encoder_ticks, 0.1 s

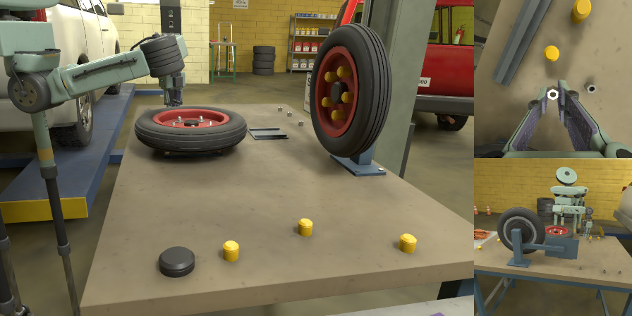R joints 2 106 -83 111 -73 90 -31, 481 373 47, 0 1 -100, 62 78 0, 16. Torso joints 618. Base. Camera 885 -872 357, -12 93 -35, 99 14 3
2073,3254,1102,3312,1221,3072,1690,16,618,0,0,2048

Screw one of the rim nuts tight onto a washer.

2071,3286,1153,3275,1270,3124,1630,11,618,0,0,2048
